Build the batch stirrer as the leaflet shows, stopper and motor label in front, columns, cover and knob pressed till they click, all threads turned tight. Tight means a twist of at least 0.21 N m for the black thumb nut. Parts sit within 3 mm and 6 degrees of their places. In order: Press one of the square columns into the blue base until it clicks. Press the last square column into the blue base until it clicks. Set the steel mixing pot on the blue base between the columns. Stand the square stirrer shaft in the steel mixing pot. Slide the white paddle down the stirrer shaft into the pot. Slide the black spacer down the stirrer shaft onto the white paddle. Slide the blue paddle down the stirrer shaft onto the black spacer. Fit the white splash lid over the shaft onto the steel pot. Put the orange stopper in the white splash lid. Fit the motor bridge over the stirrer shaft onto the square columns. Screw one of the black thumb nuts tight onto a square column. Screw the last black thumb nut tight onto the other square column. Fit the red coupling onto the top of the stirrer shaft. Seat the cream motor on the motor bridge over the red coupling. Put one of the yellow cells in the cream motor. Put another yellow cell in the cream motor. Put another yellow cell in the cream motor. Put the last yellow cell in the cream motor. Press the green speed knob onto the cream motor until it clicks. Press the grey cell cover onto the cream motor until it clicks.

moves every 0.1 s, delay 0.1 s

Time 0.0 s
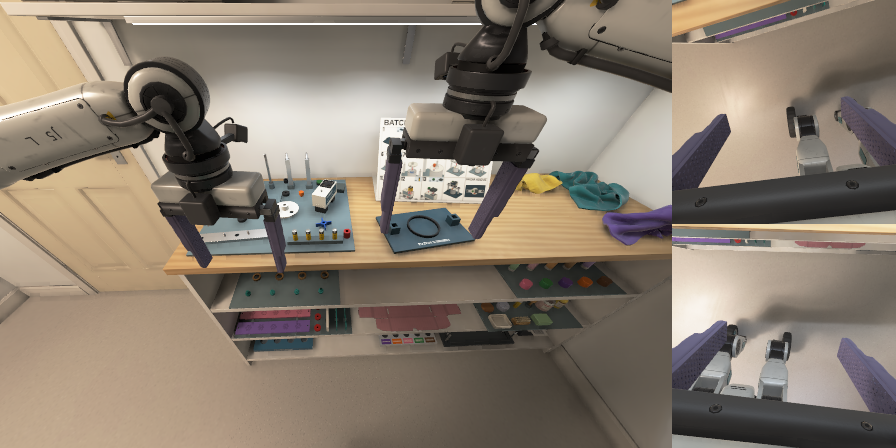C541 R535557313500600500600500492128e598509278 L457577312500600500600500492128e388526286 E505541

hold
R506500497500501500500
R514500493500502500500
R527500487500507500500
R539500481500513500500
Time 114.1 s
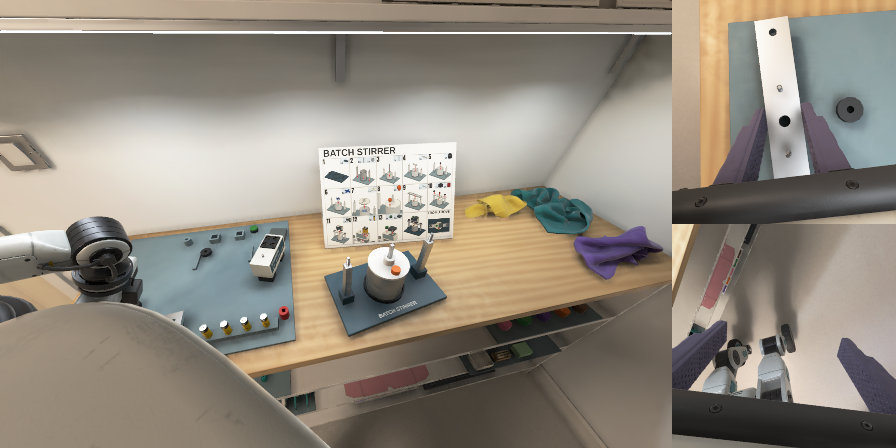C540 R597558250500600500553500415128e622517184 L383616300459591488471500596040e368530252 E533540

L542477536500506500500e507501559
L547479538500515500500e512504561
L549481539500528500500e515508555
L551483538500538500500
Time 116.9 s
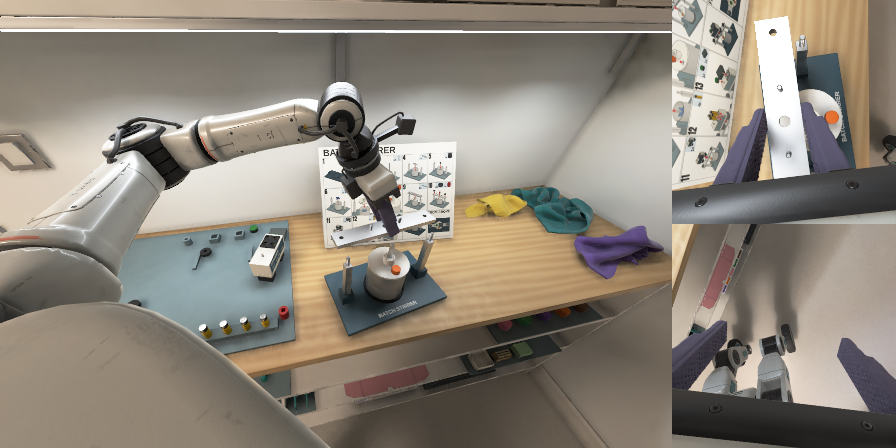C540 R597558250500600500553500415128e622517184 L527578343540590515536500407040e426533330 E533540

L505504480
L505504482
L503503489
hold
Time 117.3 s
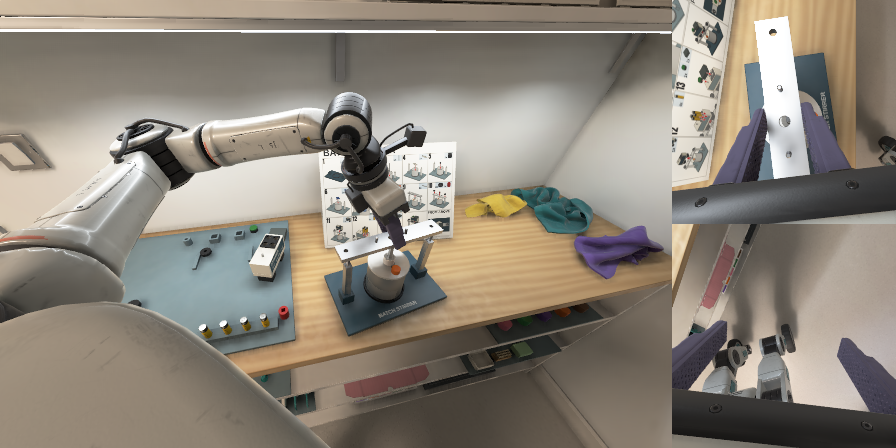C540 R597558250500600500553500415128e622517184 L529580335540590515536500407040e428533331 E533540

hold
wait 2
L501500500
L501501500
L502502500
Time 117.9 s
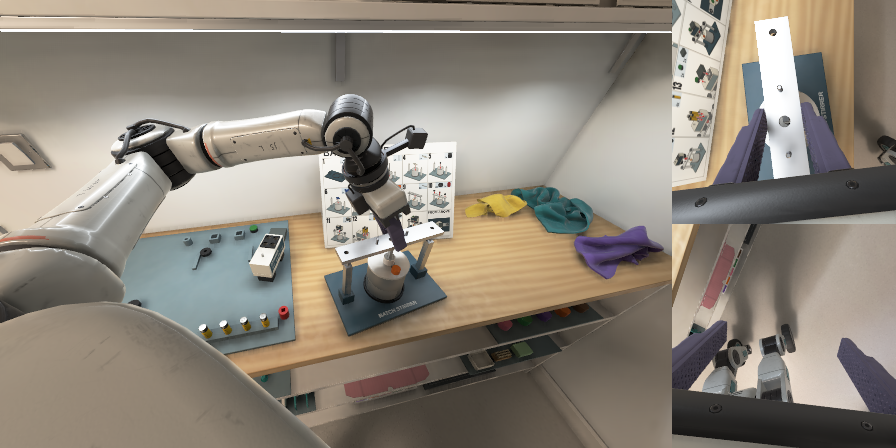C540 R597558250500600500553500415128e622517184 L530581335540590515536500407040e429534331 E533540

L502503500
L501504500
L500505500
L500505500
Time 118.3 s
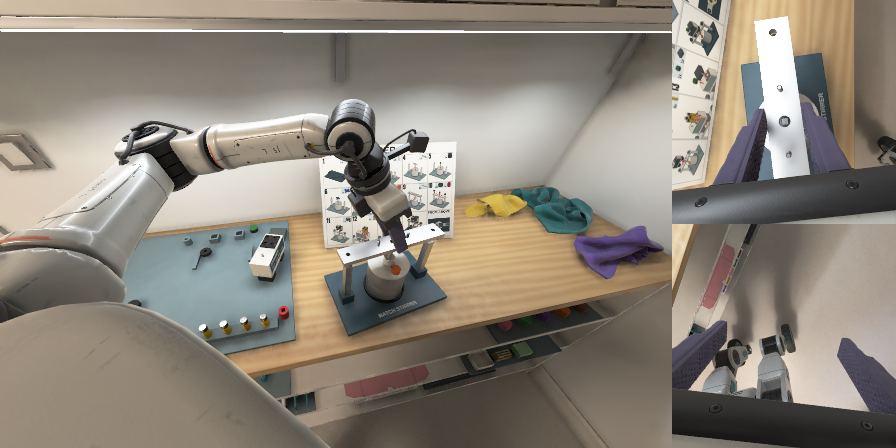C540 R597558250500600500553500415128e622517184 L530582335540590515536500407040e430534331 E533540

L499505500
L499505500
L500504499
L500504499
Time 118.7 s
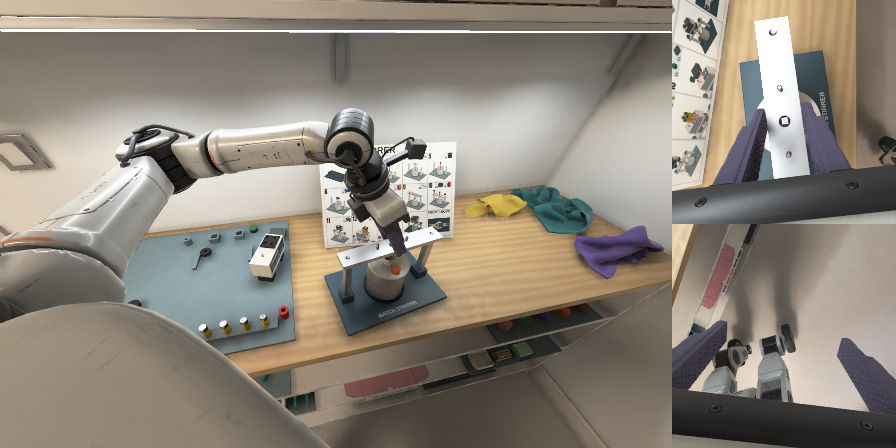C540 R597558250500600500553500415128e622517184 L530585335540590515536500407040e429535331 E533540

L500505500500500501500
L500505500
L500504500
L500502500
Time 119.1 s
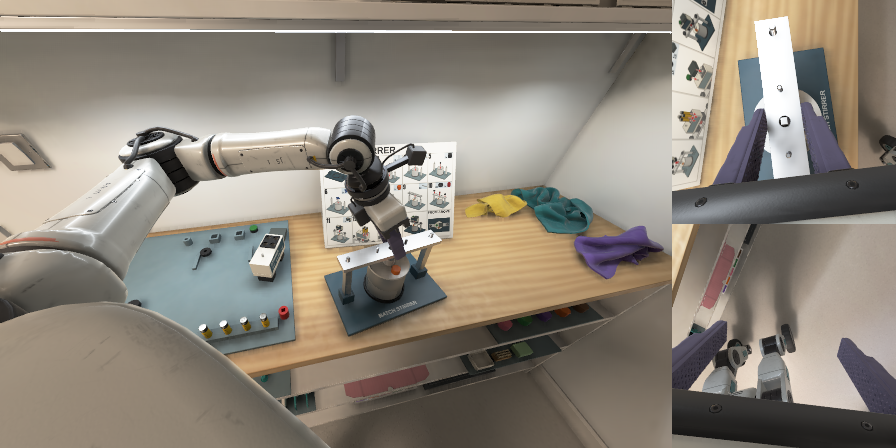C540 R597558250500600500553500415128e622517184 L530587335539591515536500407040e430536331 E533540

hold
hold
L499501500500500500514
hold
hold
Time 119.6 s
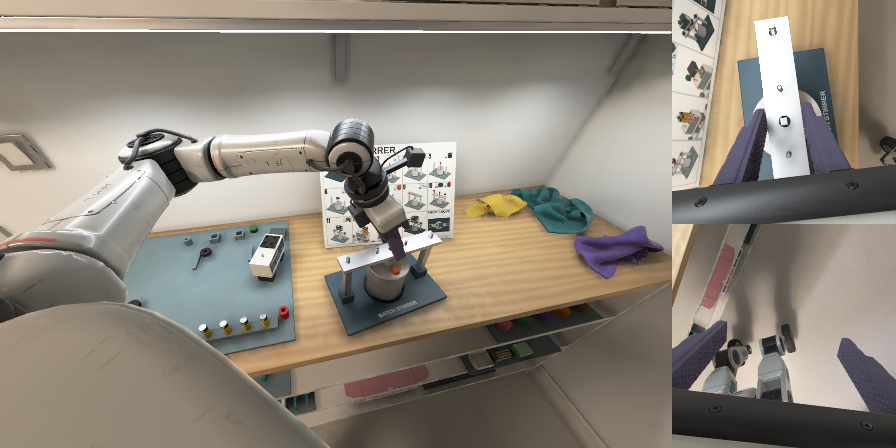C540 R596558250500600500553500415128e622517184 L530588335540590515536500407040e429537331 E533540

hold
hold
hold
L499494499
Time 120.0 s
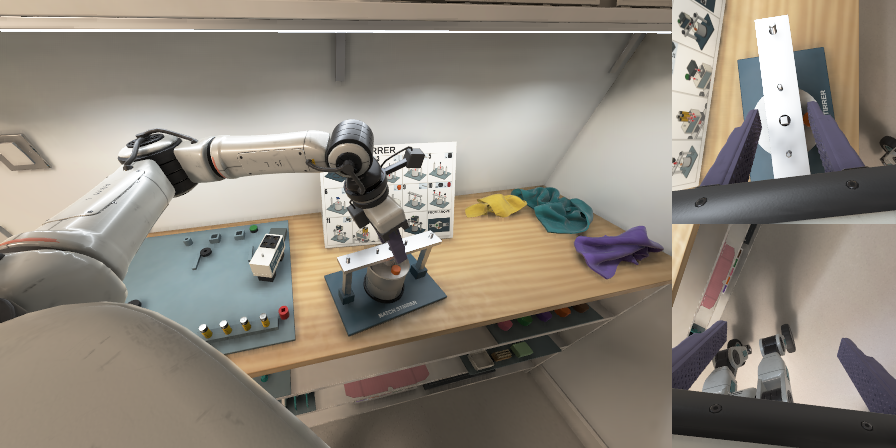C540 R597558250500600500553500415128e622517184 L530588335540590515536500407054e429537331 E533540

L496485498
L487479497500498500500
L475477496499495501500
L459481496499486502500
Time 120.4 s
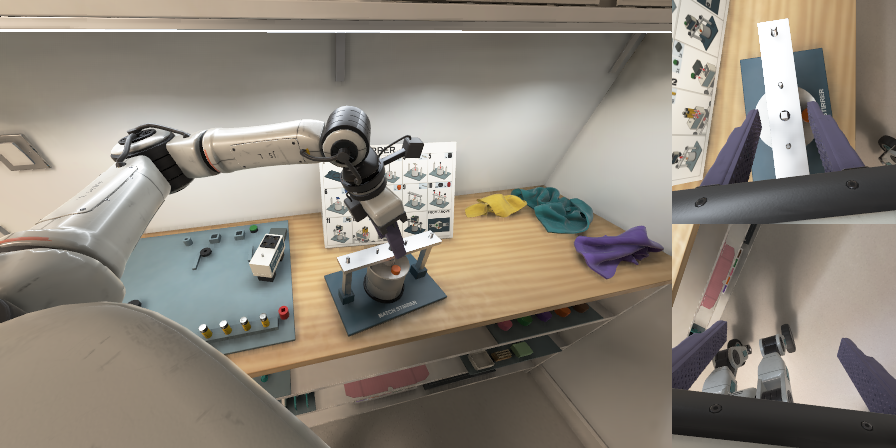C540 R596558250500600500553500415128e621517184 L527582334540590516537500407054e427535331 E533540

L444489496498471503500
L436496497497459504500
L436500497496453504500e476491489
L437504497495451504500
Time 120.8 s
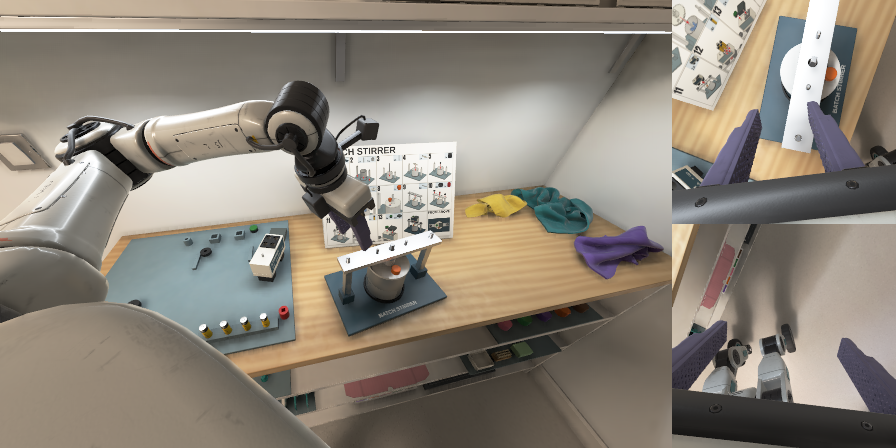C540 R597558250500600500553500415128e622517184 L505577332528592527571499429054e414531326 E533540

L438508496494450503500
L438511495494450502500
L439513494494450501500
L440516494494449500500
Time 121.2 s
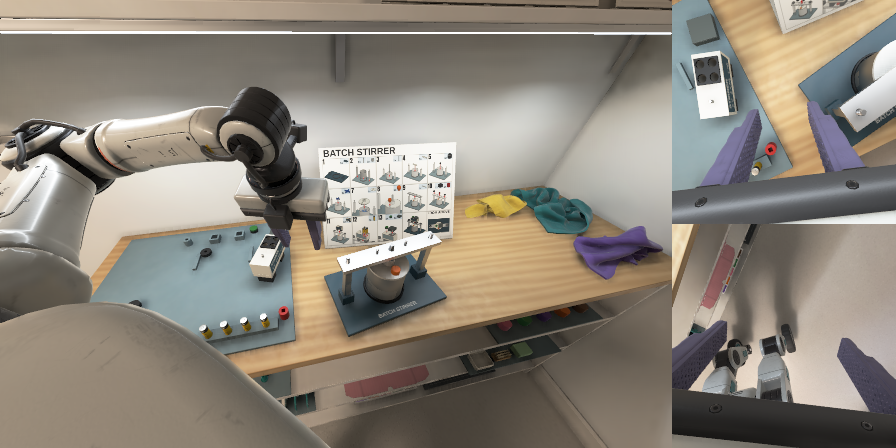C540 R597558250500600500553500415128e622517184 L477580330502595531600499497054e403531320 E533540

L442518493494450499500
L444520493495450498500
L445520493496450497500
L446520493497451496500
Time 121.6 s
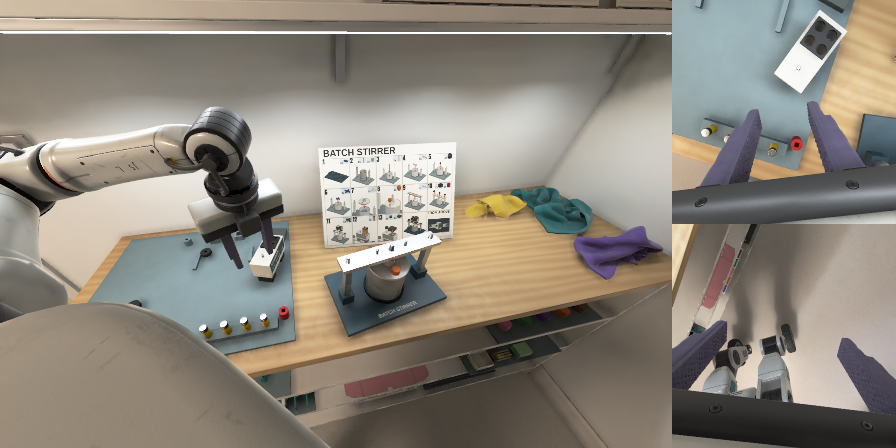C540 R597558250500600500553500415128e622517184 L452588327486598517574499568054e388534307 E533540

L447520493498451496500
L447520493498451495500e472502447
L448519493500450495500e477503445
L449517493501450495500e482502444
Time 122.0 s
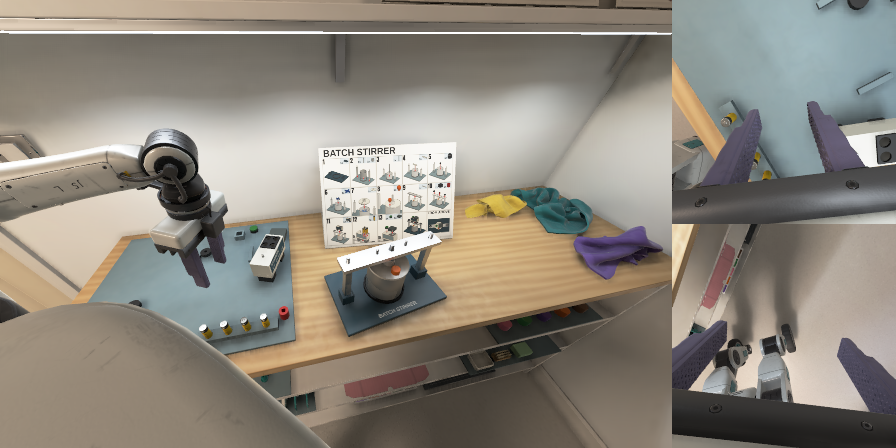C540 R597558250500600500553500415128e622517184 L428597324486599501506500600054e373534284 E533540

L448516494502451495500e488500446
L447517494503451496500e492501448
L446517494504451497500e496502452
Re500500500 L446517495504458498500e500504459
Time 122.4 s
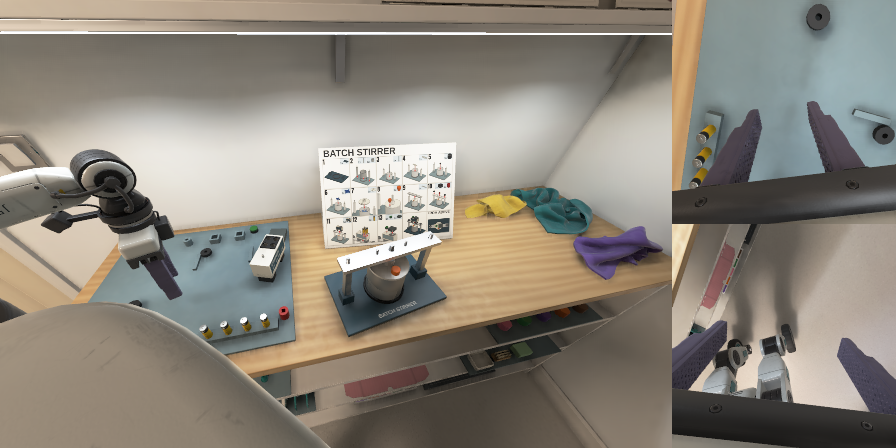C540 R597558250500600500553500415128e622517184 L404605321496600496434501575054e367535260 E533540

L447518495503469499500e502506469
L456517496502481500500
L469513497502491501500
L482508499
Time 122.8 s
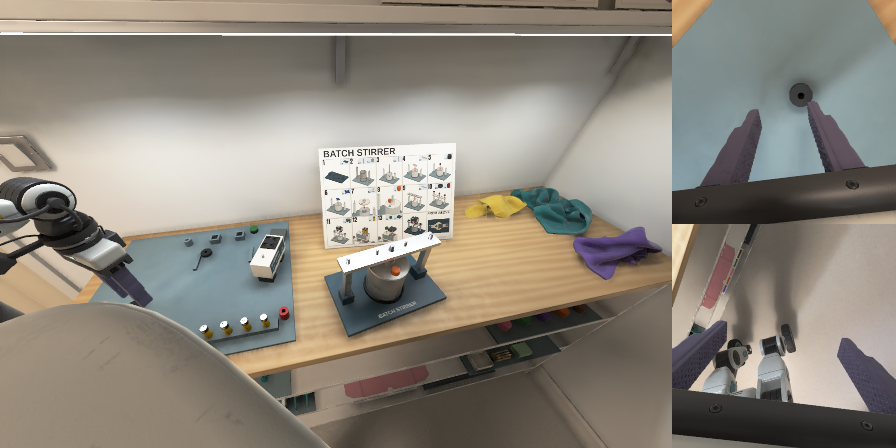C540 R597559250500600500553500415128e622517184 L382613319501600499406501534054e368538246 E533540

L493504500
hold
L500499500500500500500
hold
